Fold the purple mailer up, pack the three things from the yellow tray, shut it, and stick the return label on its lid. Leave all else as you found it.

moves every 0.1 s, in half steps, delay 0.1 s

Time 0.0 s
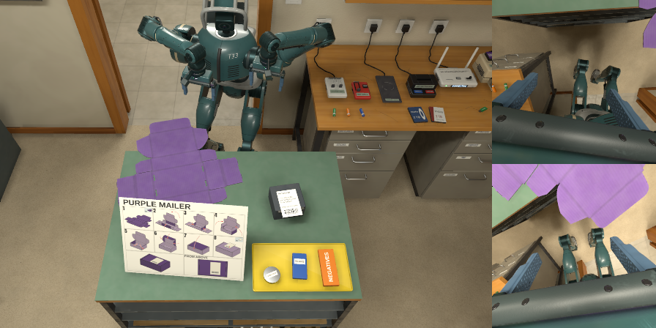C554 R459796547501600500404501527110e407753601 L526785551501600500404501527110e584753594

hold
R500498500 L500498500
R500490500e500490500 L500490500e500490500
R500478500e500478500 L500478500e500478500
R500470500e500468500 L500470500e500468500
R500462500e500462500 L500462500e500462500
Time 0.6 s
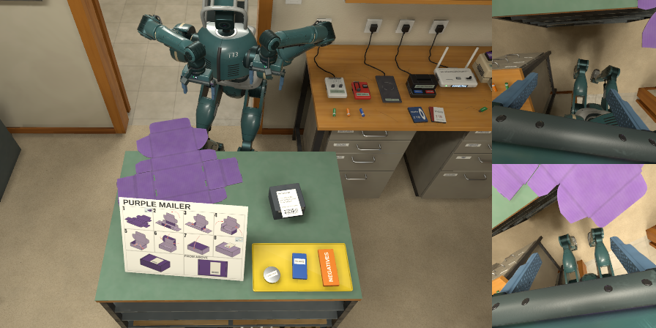C554 R459793547501600500404501527110e407751601 L526783551501600500404501527110e584750594

R500454500e502458499 L500454500e498458501
R501448502e503458501 L500448500e496456500
R501454502e503460501 L500454500e498458501
R500460500e500460500 L500460500e500460500
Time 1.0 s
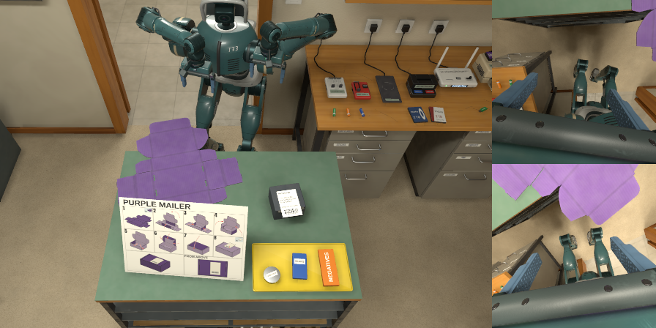C554 R459783547501600500404501527110e408742601 L526773551501600500404501527110e584741594

R499460498e500460500 L500460500e500460500
R500462500e500460500 L500462500e500460500
R500462500e500460500 L500462500e500460500
R500462500e500460500 L500462500e502460499
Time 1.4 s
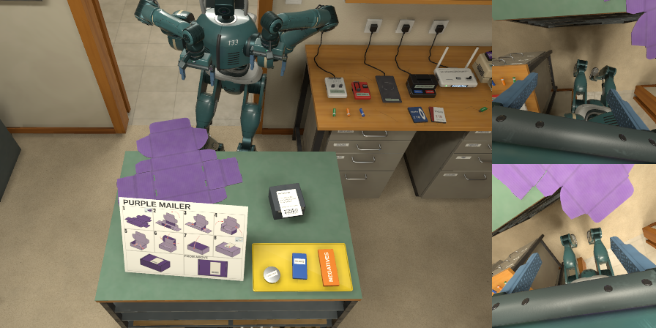C554 R459774547501600500404501527110e408733601 L526764551501600500404501527110e583732594

R500458500e500460500 L500458500e500460500
R500460500e500460500 L500460500e500460500
R500460500e500460500 L498460501e500460500
R500462500e500460500 L500462500e500460500
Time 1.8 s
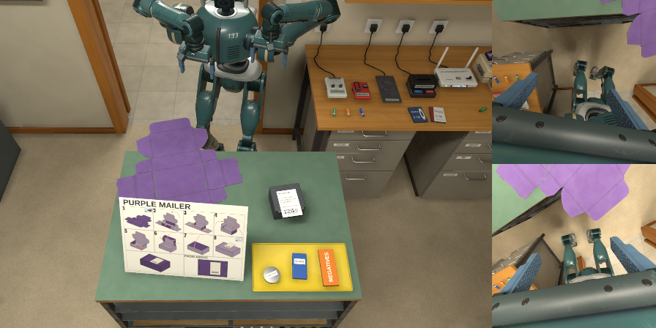C554 R459766547501600500404501527110e408724601 L526755551501600500404501527110e583724594

R500460500e500460500 L500460500e500460500
R500462500e500460500 L500462500e502460499
R500458500e500460500 L500458500e500460500
R500462500e500460500 L500462500e500460500
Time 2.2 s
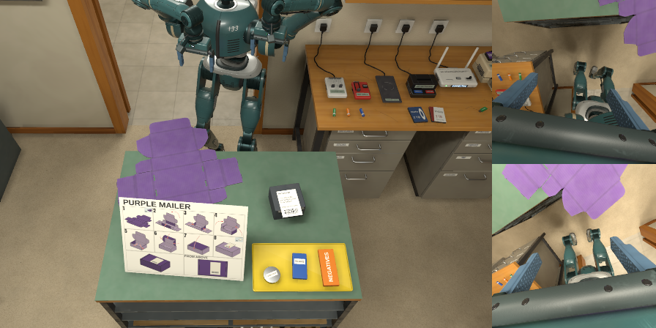C554 R459757547501600500404501527110e408715601 L526747551501600500404501527110e584715594

R500462500e500460500 L500462500e500460500
R500462500e500460500 L500462500e502460499
R500458500e500460500 L500458500e500460500
R500460500e499460498 L500460500e500460500
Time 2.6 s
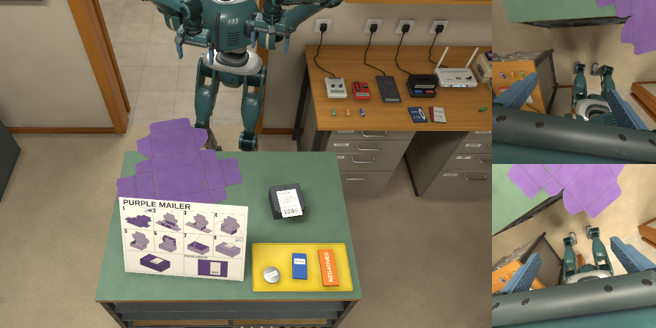C554 R459748547501600500404501527110e408707601 L526738551501600500404501527110e584706594

R500464500e499460498 L500464500e502460499
R500470500e497460499 L500470500e504462500
R500480500e497470499 L500480500e504472500
R500490500 L500490500
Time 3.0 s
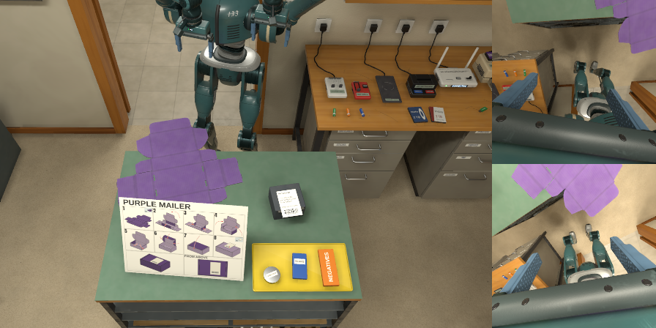C554 R459740547501600500404501527110e408698601 L526730551501600500404501527110e584697594

hold
hold
hold
hold
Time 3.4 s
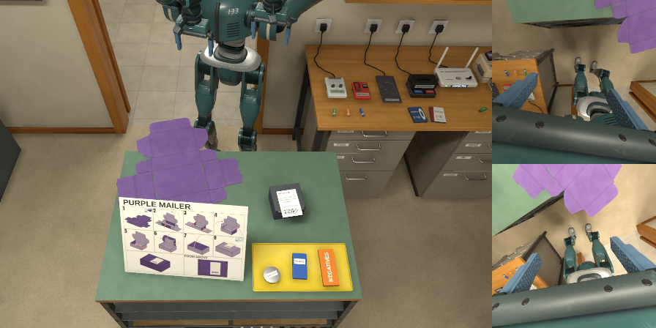C554 R459739547501600500404501527110e407696601 L526729551501600500404501527110e584696594

L500498500
R503500498499500498500
R511502498501502495500
R518506499501502490500
R526510496502504483500
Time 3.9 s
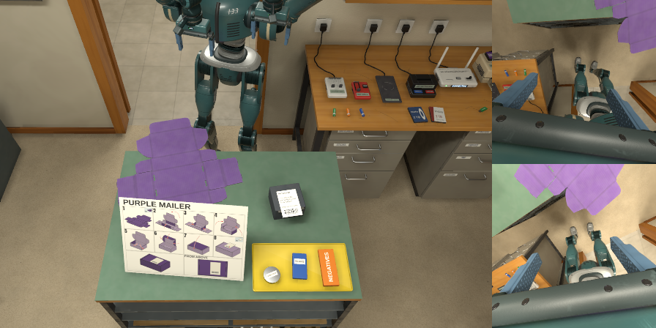C554 R460740547503600501404503528110e407697600 L526729551501600500404501527110e584696594

R535510496502506476500e490508494
R544510492502508471500e490508494
R553508492503510466500e488514491
R560506492505514462500e484518489
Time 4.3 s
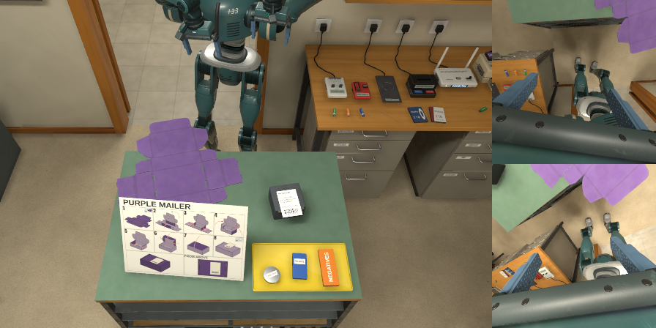C554 R469742545522598501408520533110e406698599 L526729551501600500404501527110e584696594

R565500492509518455500e483520487
R569492492511520452500e480524486
R570482489515524447500e479528484
R569472483518530443500e477530485
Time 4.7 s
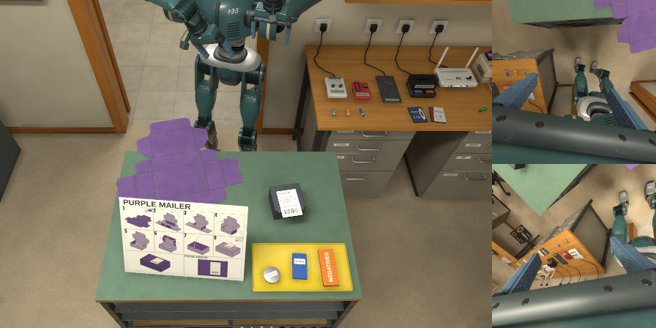C554 R483741543553584502425546547110e402703596 L526729551501600500404501527110e584696594

R564464474523534440500e476532486
R557456466528538437500e475536485
R545448457532542437500e475538485
R530446448537546436500e474540487
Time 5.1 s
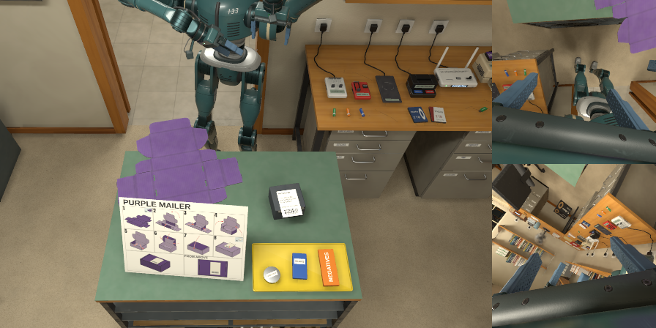C554 R497733537585553496466560573110e397710593 L526729551501600500404501527110e584696594

R513446435543548435500e472544488
R494452422549552434500e472546488
R472464412553554436500e472546491
R452480407557556439500e473548493
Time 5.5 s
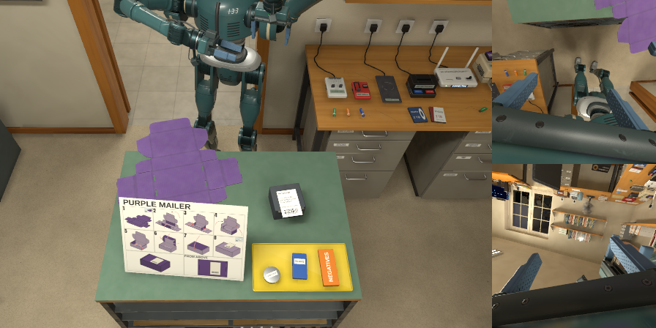C554 R498722522595513472522533592110e392719590 L526729551501600500404501527110e584696594

R436502403562556440500e474550495
R420526403565558441500
R407552409565560445500
R399578420568560450500e477548500
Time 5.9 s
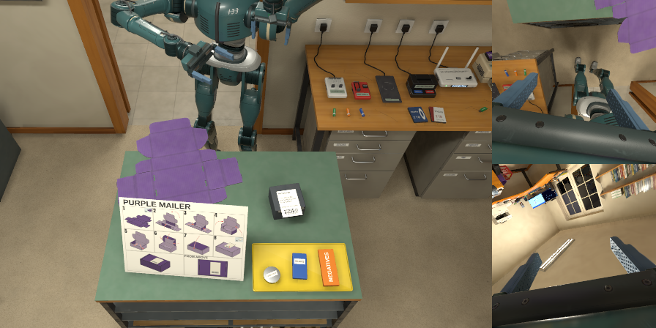C554 R482725501576496435562472574110e387729589 L526729551501600500404501527110e584696594

R396600434570558454500e478548502
R396622454572558457500e479550503
R397634475570558461500e481548504
R401644498569558467500e482546506
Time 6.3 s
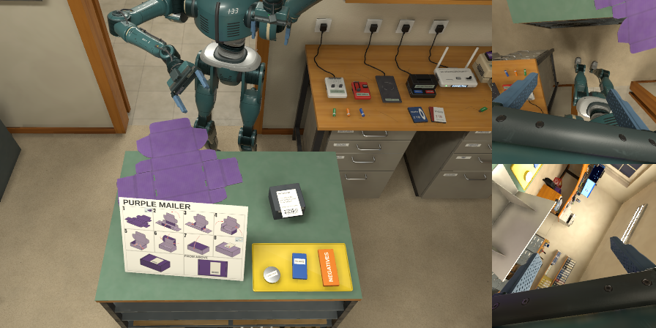C554 R460749489543518411564424515110e382740589 L526729551501600500404501527110e584696594

R396644513569558471500e483544507
R388640522569558476500e486538508
R380632529567558479500e486540511
R384624540564556483500e489538509
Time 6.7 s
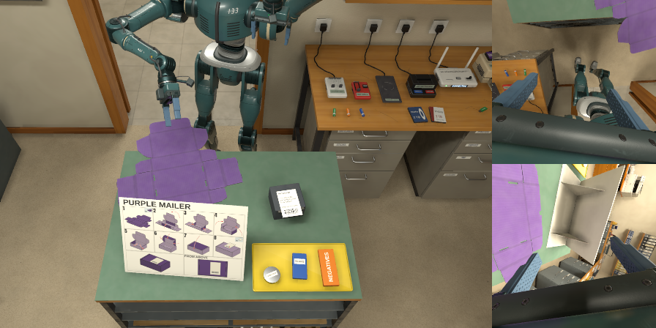C554 R436780493512558419538422450110e378749591 L526729551501600500404501527110e584696594

R395612555564552486500e490538511
R412602568562546487500e489536513
R428590575557540487500e491534512
R442576578554534489500e491526512
